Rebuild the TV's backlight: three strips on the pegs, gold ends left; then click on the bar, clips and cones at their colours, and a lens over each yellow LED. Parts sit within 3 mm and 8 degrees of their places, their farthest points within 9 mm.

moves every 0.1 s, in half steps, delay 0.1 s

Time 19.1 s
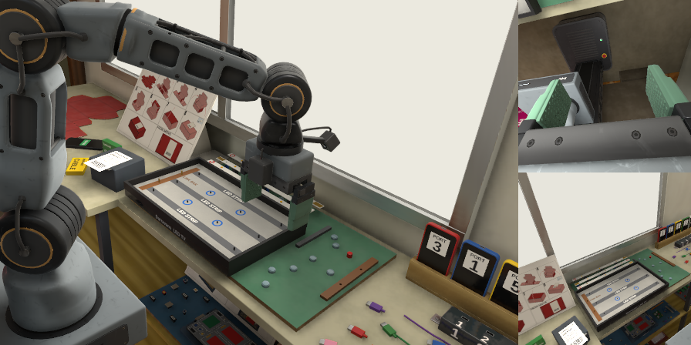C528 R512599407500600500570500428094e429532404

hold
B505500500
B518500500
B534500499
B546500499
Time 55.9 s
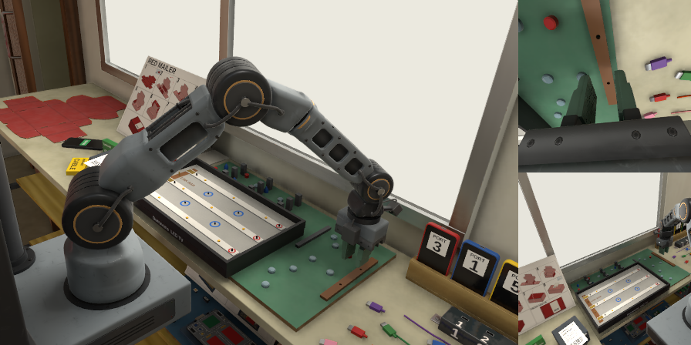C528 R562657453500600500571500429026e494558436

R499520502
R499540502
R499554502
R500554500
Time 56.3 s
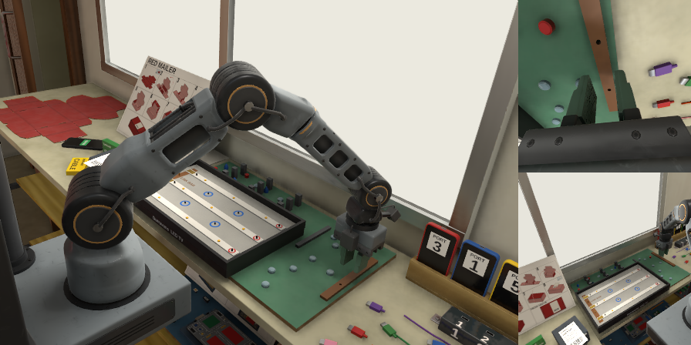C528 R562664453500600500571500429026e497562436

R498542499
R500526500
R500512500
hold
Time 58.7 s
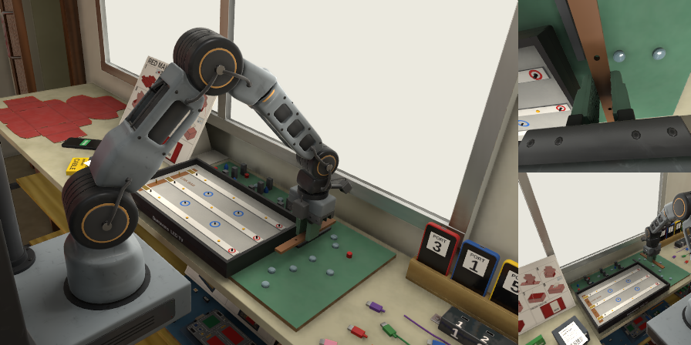C528 R533655476501600500571499429018e477547445

R412500565
R414500566
R414500566
R414500566
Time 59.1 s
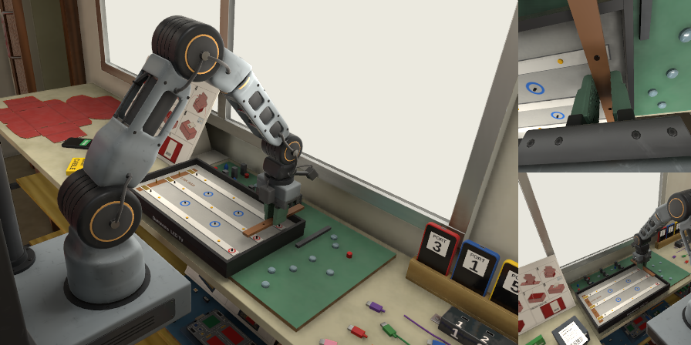C528 R515655490501600500571499429018e469545451

R414500566
R415500567
R415500567
R414500566
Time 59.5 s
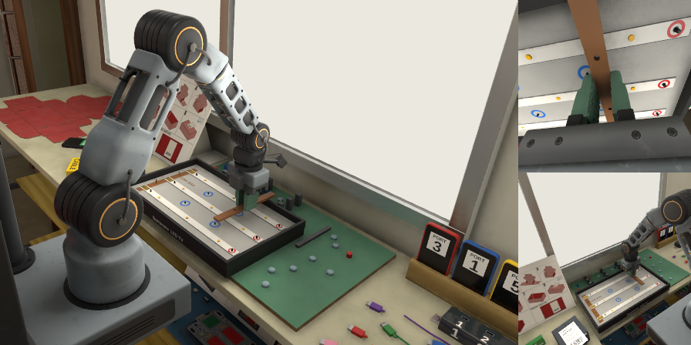C528 R497656504501600500571499429018e461544457

R414500566
R414500566
R413500568
R414500566
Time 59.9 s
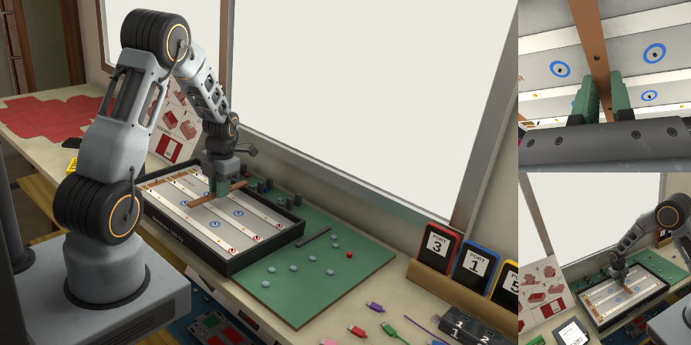C528 R478656517501600500571499429018e453546463

R415500567
R415500569
R413502568
R415504567
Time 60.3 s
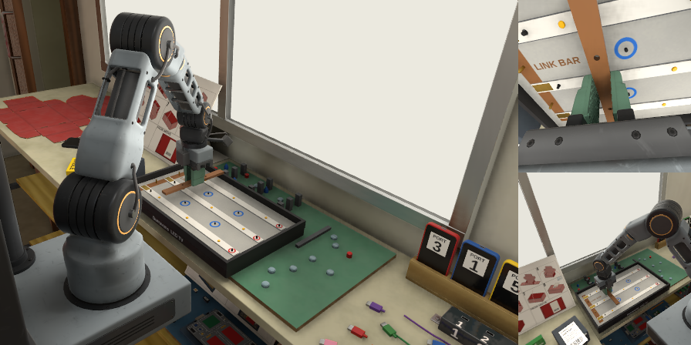C528 R460656532501600500571499429018e446549470

R419508561
R438512548
R457514533
R480510517
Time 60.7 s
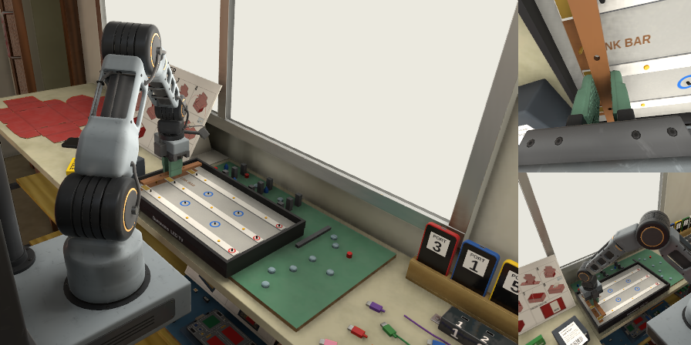C528 R444658543500600500571499429018e440555477

hold
R500500500
hold
hold
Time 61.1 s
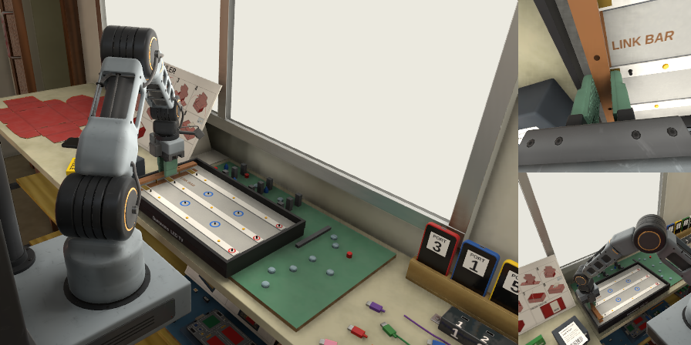C528 R443659544500600500571500429018e440556478

R502504501502502501500
R502508501
R502510501
R502508501
R500510500
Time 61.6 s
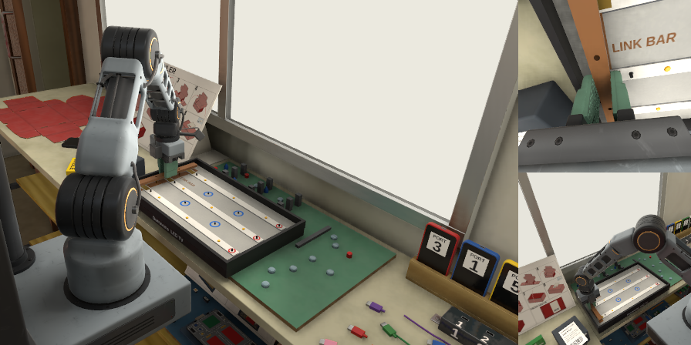C528 R443660544500600501570501429018e440556478

R500512500
R500518500
R500522500
R501524498
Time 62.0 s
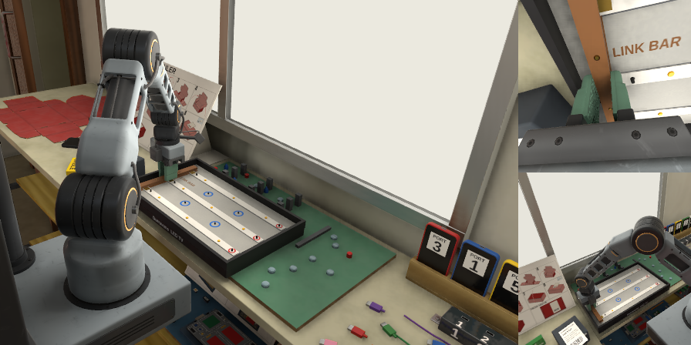C528 R443663545500600501570501429018e440557479

R501530498
hold
hold
R500516500
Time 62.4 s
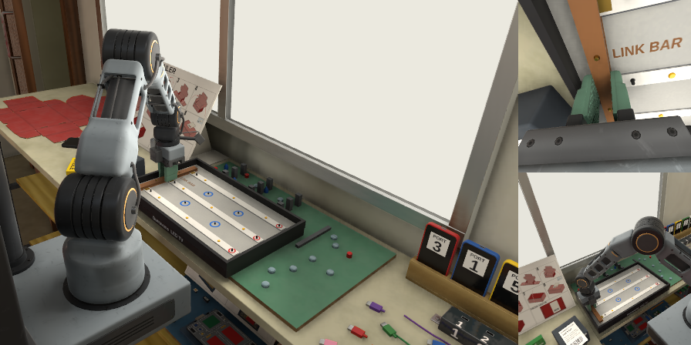C528 R443663544500600501570501429018e440558480

R500504500
R500502500
hold
hold
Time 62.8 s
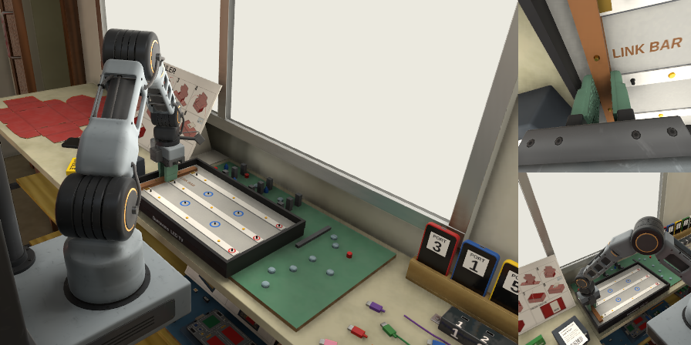C528 R443663544500600501570501429018e440558479

R500500500500502500510
R500500500500502500508
hold
hold
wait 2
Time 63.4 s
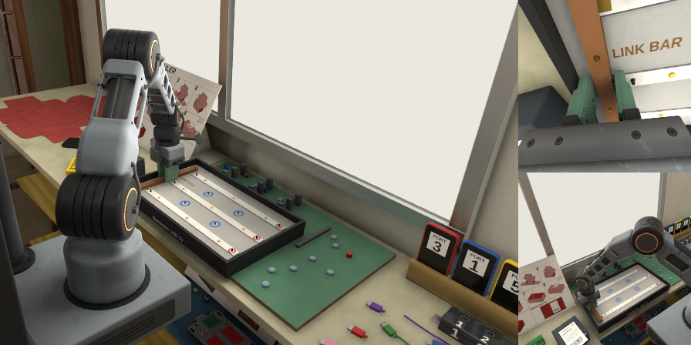C528 R443663544500600501570501428026e440557479

R502492501
R504476501
R515464513
R533462531
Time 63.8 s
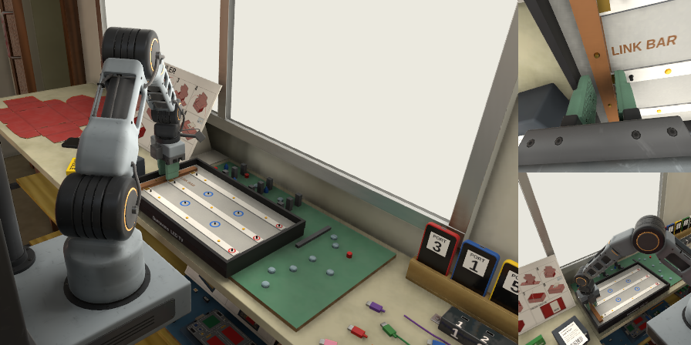C528 R444658545500600501569501428026e440556478

R552472549
R565482563500498500500
R571492569
R575498570
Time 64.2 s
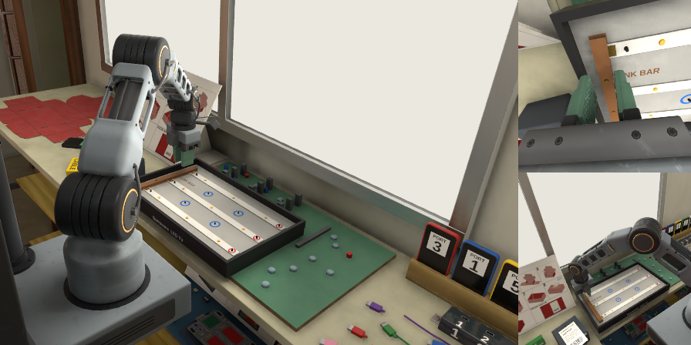C528 R457654558500600501570501429026e446563483

R575504570
R573506570
R561510560
R546516543
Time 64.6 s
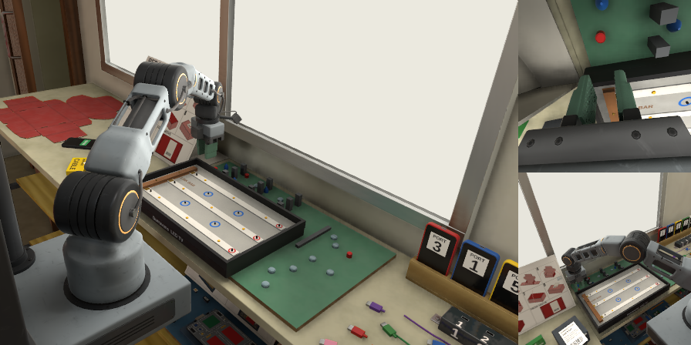C528 R472655572500600500570500429026e453581492

R524514524501500498500
R509506511
hold
hold
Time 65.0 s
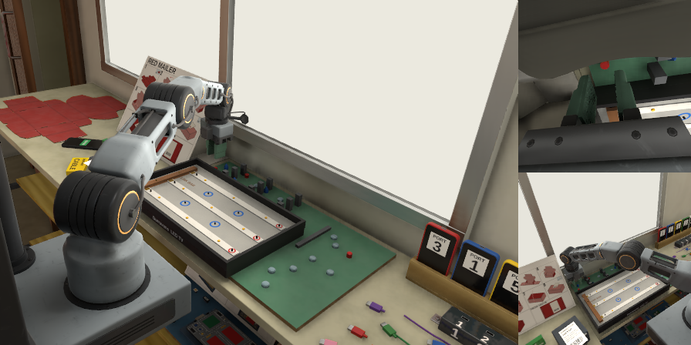C528 R475657575500600500570500429026e455588494

R500500500
R500510500
R500530500
R500546500
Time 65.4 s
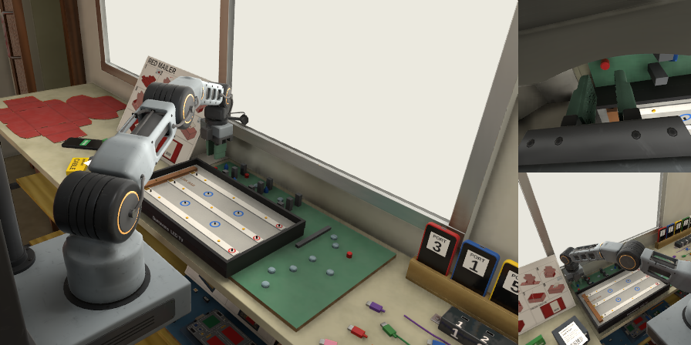C528 R475660575500600500570500429026e455589494

R500554500
R501546498
R500534500
R500518500
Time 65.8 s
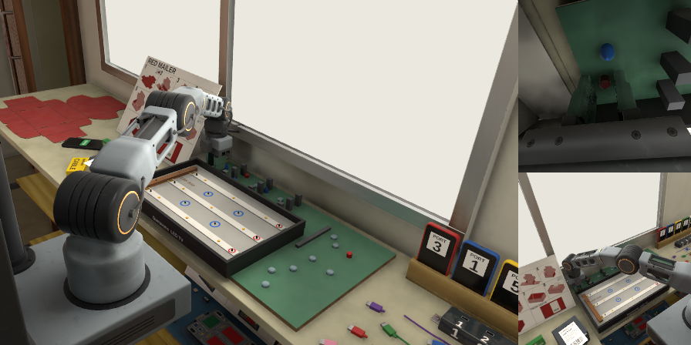C528 R475669575500600500570500429026e455594496

hold
hold
hold
R500500500499498502474
hold
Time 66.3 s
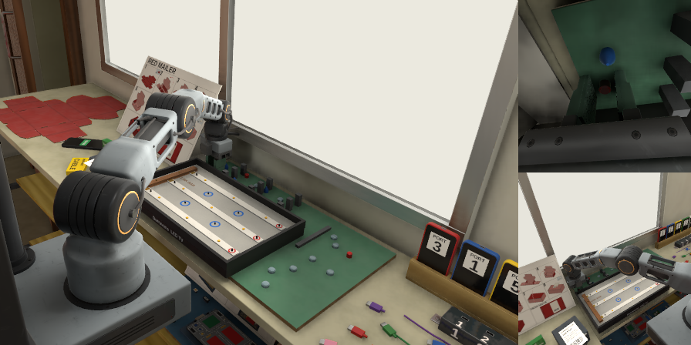C528 R475670575500600501570500429026e455595496

R500500500500500500500
hold
hold
hold
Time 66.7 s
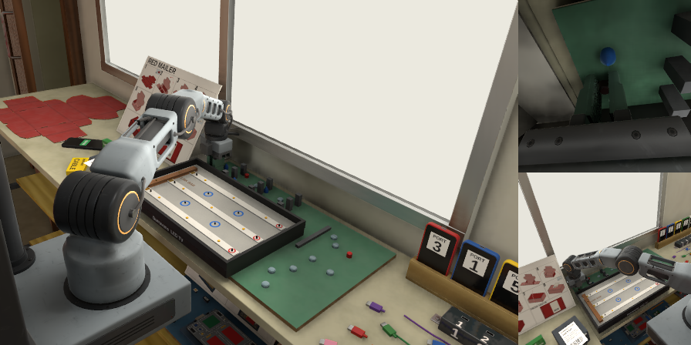C528 R475670575500600500570500429012e455595496

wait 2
R503480497
R505458491
R517442470
R532442443
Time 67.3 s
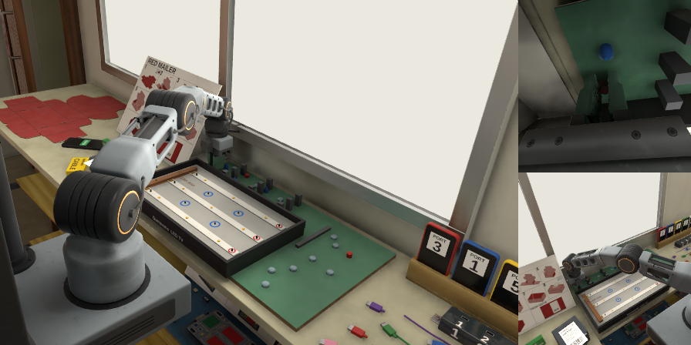C528 R475665573500600501570500429012e456587493

R546454422
R552470409
R556486404
R556494402
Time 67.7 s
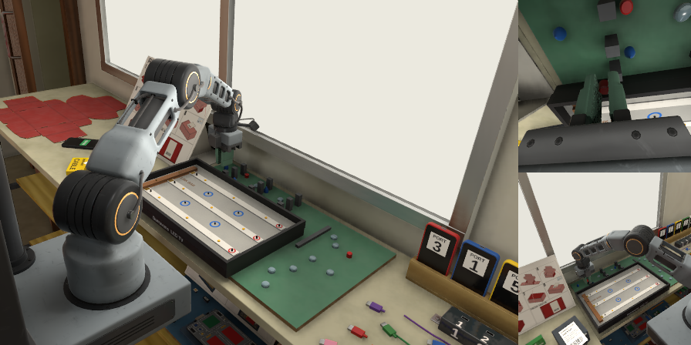C528 R484657559500600501570501429012e459571486

R554498401
R554500401
R556500402
R556500404
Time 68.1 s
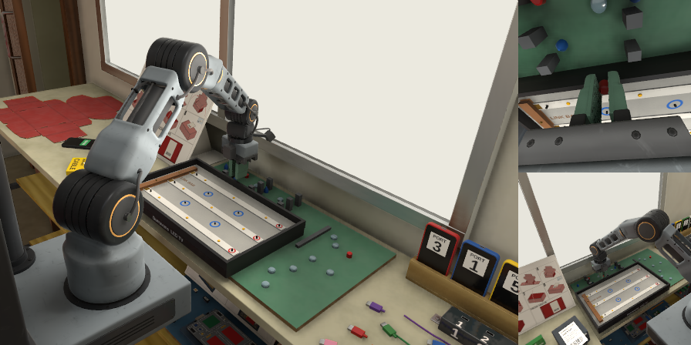C528 R497656536500600501570501429012e465557472

R556500404498500499500
R556500404
R556500402
R556502404
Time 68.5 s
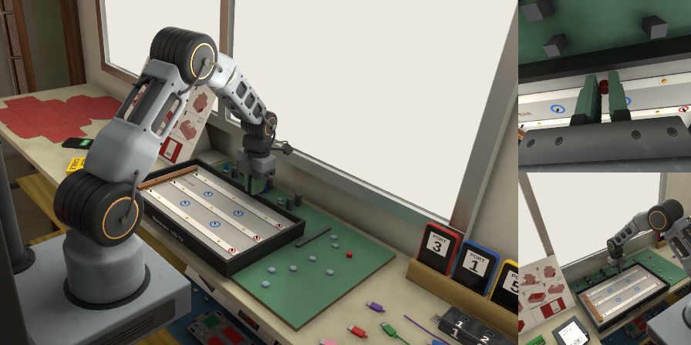C528 R509656516500600500570500429012e469551462

R556504404
R553508407
R541512427
R529514452
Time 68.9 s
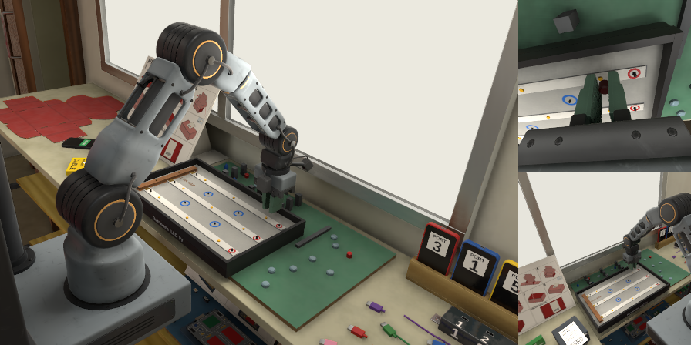C528 R520657496500600500570500429012e474549453

R515510477
hold
hold
hold
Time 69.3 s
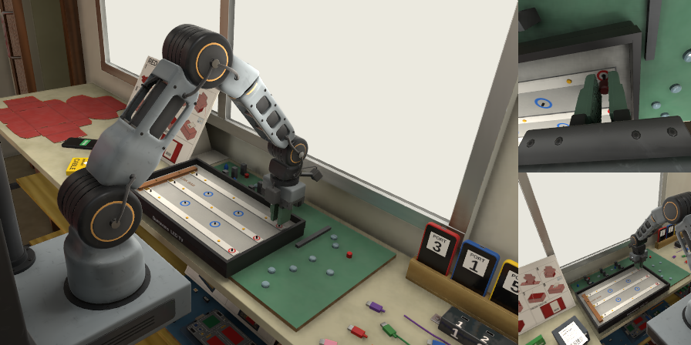C528 R523659491500600500570500429012e475549453

hold
R500508500
R500516500
R500518500
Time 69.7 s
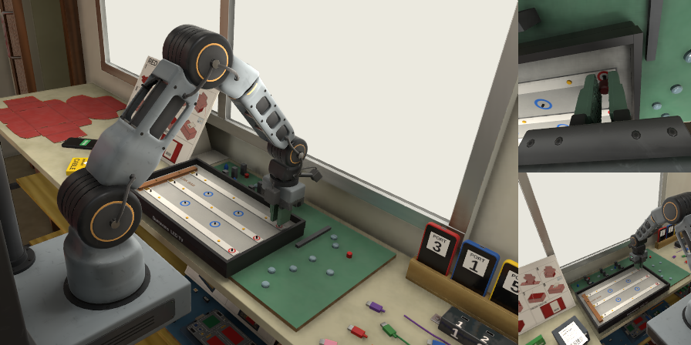C528 R523660491500600500570500429012e476550453

R500514500
R500514500
R500520500
R500520500
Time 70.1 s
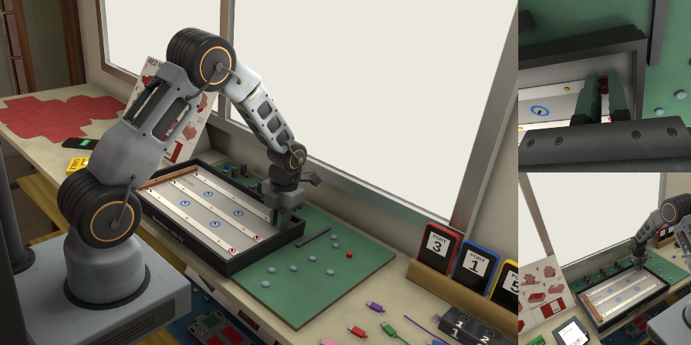C528 R523662491501600500570500429012e477551454

R500526500
hold
R500520500499500502510
R500510500499500502507
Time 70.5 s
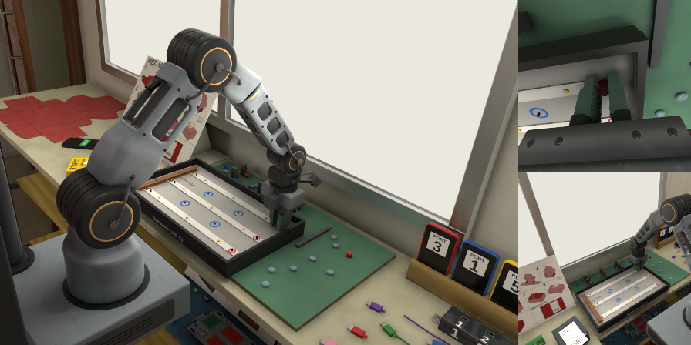C528 R523663491500600500570500429013e478551454

R500502500
R500500500
hold
hold
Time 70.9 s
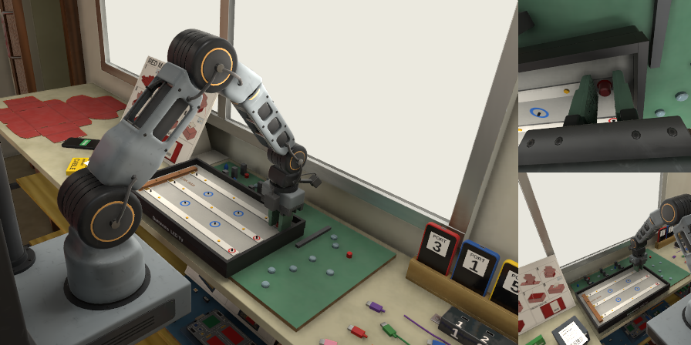C528 R523663491500600500570500429020e477551454

hold
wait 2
R501482498
R507466496
R531458486
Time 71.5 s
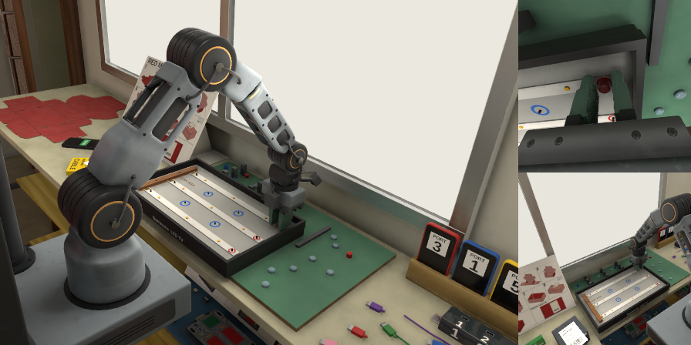C528 R523660491500600500570500429020e476550453

R559464476
R581476468
R592488463
R597494460
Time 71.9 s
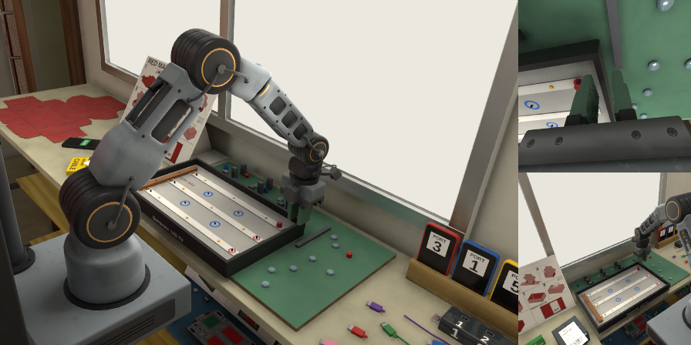C528 R538654485500600500570500429020e482552449

R600500459
R598504458
R593508461
R571514471
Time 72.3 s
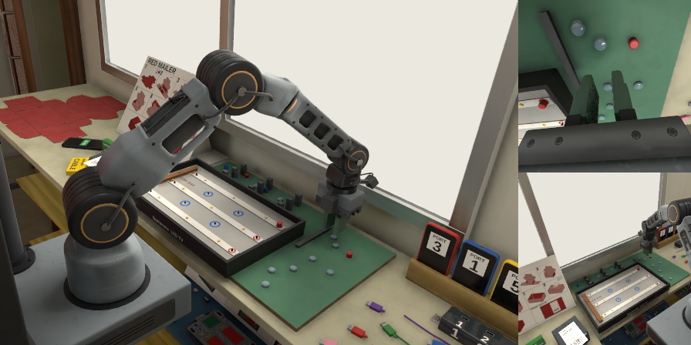C528 R559655476499600500570501429020e493561446

R547516481
R521512492
R507504496
hold
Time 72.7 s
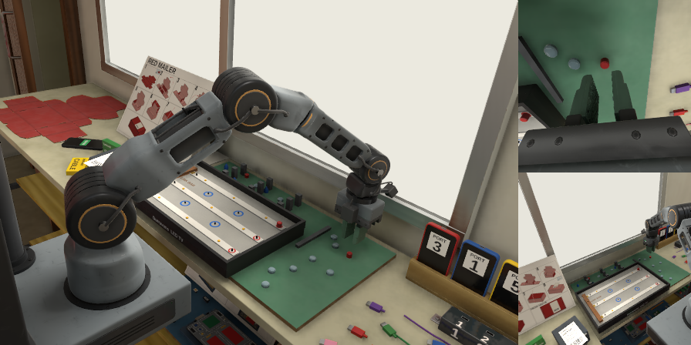C528 R565657474500600500570500429020e497565445

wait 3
R499500502
R498500501
hold
hold
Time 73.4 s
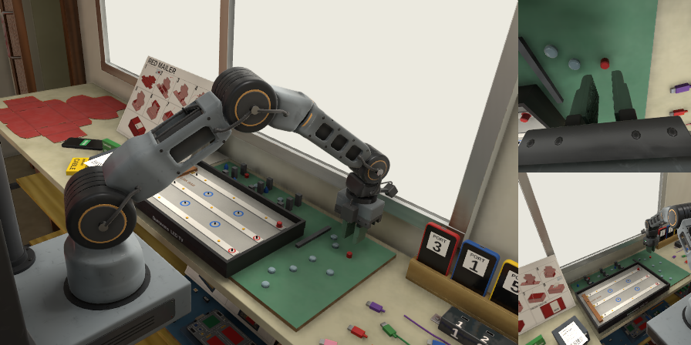C528 R565657474500600500570500429020e497565446

hold
R502520501501500498500
R502540501
R500554500
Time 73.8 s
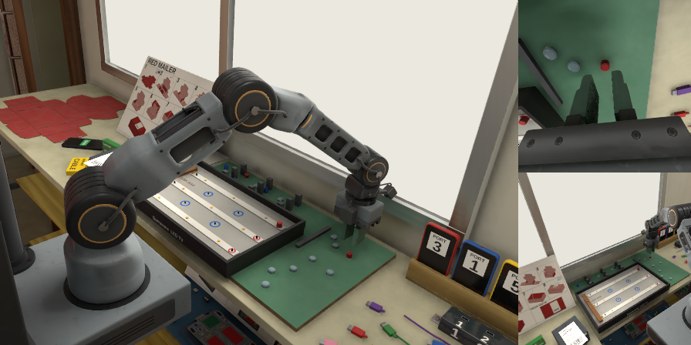C528 R565661474501600500570500429020e498567446

R500552500
R498540499
R500526500
R500512500
